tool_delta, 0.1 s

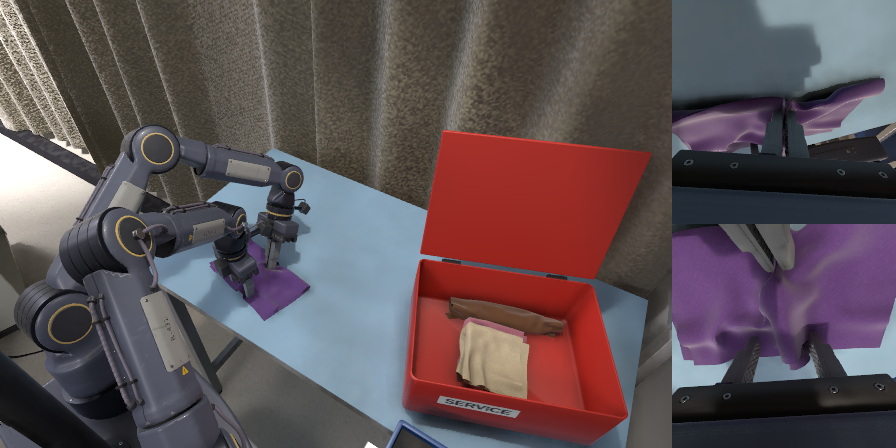R -229 850 622, 0 100 0, 69 1 -72, 54. L -165 845 682, -20 82 -54, 70 -27 -66, 3. Base. Camera 868, 0 72 70, 100 0 0

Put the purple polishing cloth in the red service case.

R500500503 L500500500500500500499 B500500500
